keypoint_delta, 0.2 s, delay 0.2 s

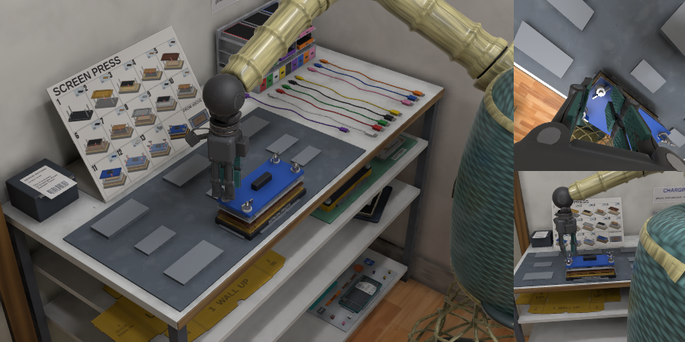R -71 989 1293, 0 100 0, 27 0 96, 33. Base. Camera 1107, 0 59 81, 100 0 0

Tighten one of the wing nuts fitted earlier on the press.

R499500501546501506458501492 B500500500
